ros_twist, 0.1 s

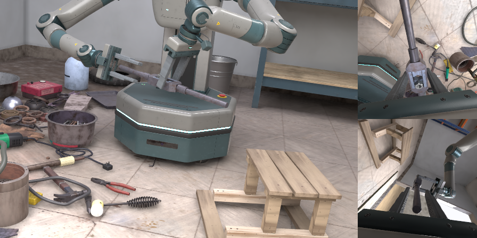R 545 -67 458, 47 88 -4, -21 15 97, 51. L 615 67 451, -17 -32 -93, 88 -47 0, 58. Camera 2008 355 780, -94 -16 -30, -20 97 11

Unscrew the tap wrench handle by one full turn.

right_twist: {linear: {x: 0.000, y: 0.000, z: 0.000}, angular: {x: -0.92, y: -1.75, z: 0.05}}
right_gripper: {position: 0.051}
left_twist: {linear: {x: 0.000, y: 0.000, z: 0.000}, angular: {x: 0.00, y: 0.00, z: 0.00}}
left_gripper: {position: 0.048}
